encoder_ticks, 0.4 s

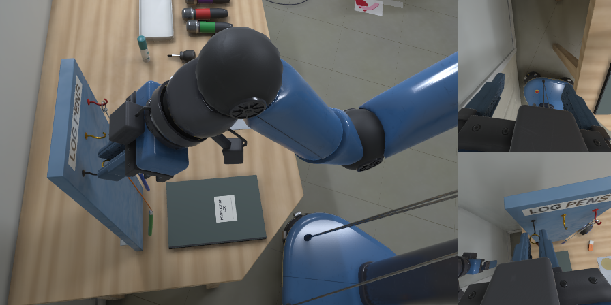R joints -22 41 103 -7 -102 6, 674 -6 1282, 65 14 -75, 21 -98 0, 17. L joints 5 28 76 0 -104 -5, 597 261 982, 0 0 -100, 0 -100 0, 94. Torso joints 803. Camera 534 151 1683, -1 -43 -90, -99 -9 6
1801,2511,3218,1972,887,2114,17,2104,2365,2917,2048,863,1992,94,803

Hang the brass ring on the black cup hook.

1802,2515,3210,1973,892,2113,13,2104,2365,2916,2048,863,1991,94,803
